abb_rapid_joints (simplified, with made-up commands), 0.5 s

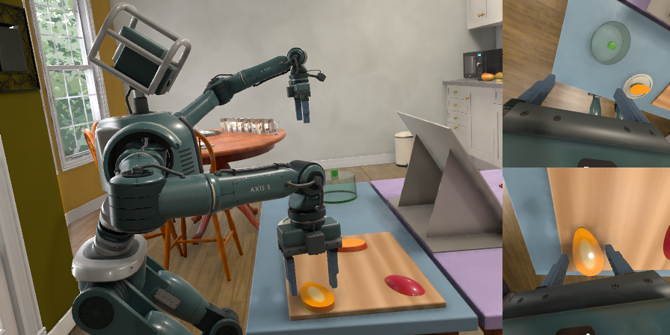R joints 78 88 -83 114 88 -86 -69, 359 -424 801, 0 0 -100, 100 9 0, 68. L joints 123 45 -107 68 -71 105 -158, 522 343 1040, 0 0 -100, 0 -100 0, 110. Torso joints 264. Base. Camera 207 -1222 1199, 7 98 -19, 99 -10 -11
T_ROB_R: MoveAbsJ [77.9,87.6,-83.2,113.7,87.5,-85.6,-68.8], v10, fine, tool0;
T_ROB_R: g_MoveTo 68.5;
T_ROB_L: MoveAbsJ [123.1,45.0,-106.5,67.8,-71.1,105.4,-158.0], v10, fine, tool0;
T_ROB_L: g_MoveTo 110.0;
Set_torso [263.9];
Set_base [0.0,0.0,0.0];

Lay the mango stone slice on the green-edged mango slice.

T_ROB_R: MoveAbsJ [76.1,87.5,-84.2,113.2,86.6,-82.6,-69.4], v40, fine, tool0;
T_ROB_R: g_MoveTo 59.7;
Set_base [-0.2,0.1,0.0];
